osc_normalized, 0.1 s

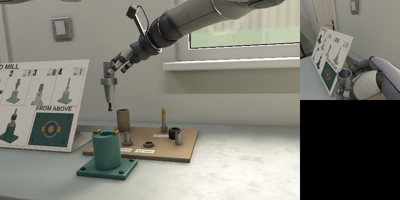R 513 -109 1021, -30 71 -64, 92 39 0, 21, tips 13 22 104, 20 55 105, 6 56 106, -8 36 47. Base. Camera -113 -314 1051, 97 16 -17, 16 -99 -4

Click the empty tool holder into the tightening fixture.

[-0.062, -0.005, 0.001, 0.002, 0.001, 0.116, 0.85, 0.000, 0.000, 0.000, 0.000, 0.000, 0.000, 0.000, 0.000, 0.000, 0.000, 0.000, 0.000, 0.000, 0.000, 0.000]
